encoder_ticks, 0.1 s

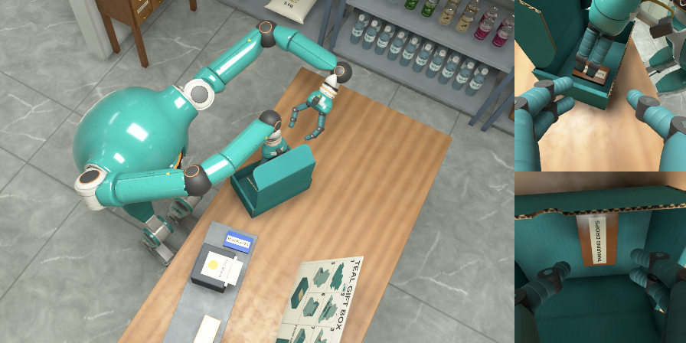R joints 141 0 -80 57 96 -92 19, 439 235 78, 26 -7 -96, 38 93 4, 64, tips 0 -41 146, 12 40 146, -12 40 147. L joints 86 109 -58 86 159 -92 1, 434 370 159, -5 -79 -61, -100 7 0, 56, tips 0 37 146, 12 -36 147, -12 -36 147. Torso joints 383. Base. Camera 803 -440 1572, -25 37 -89, 79 61 4
3651,2047,1135,2699,3135,1004,2265,64,0,-41,146,12,40,146,-12,40,147,3027,3287,1384,3030,3852,1006,2055,56,0,37,146,12,-36,147,-12,-36,147,383,0,0,2048

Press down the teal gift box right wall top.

3698,2066,1150,2731,3143,964,2290,64,0,-40,146,12,40,146,-12,40,147,3028,3287,1385,3030,3852,1006,2057,56,0,37,146,12,-37,147,-12,-36,147,382,0,0,2048
